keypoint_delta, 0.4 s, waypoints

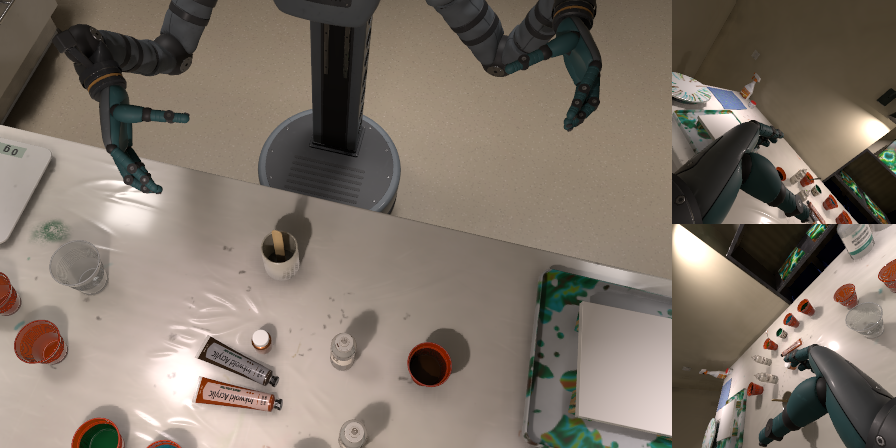R -248 788 499, 92 14 -36, -39 39 -83, 96, tips 15 -12 123, 21 106 124, 4 106 125, -13 107 122, -28 104 102. L 318 699 557, -75 17 -63, -64 5 77, 96, tips 15 12 123, 21 -106 124, 4 -106 125, -13 -107 122, -28 -104 102. Camera 1798, 2 90 43, 100 -2 0

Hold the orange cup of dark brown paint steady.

R500500500496504491504497507i496500500m500456485r500458494l502476507 L500500500
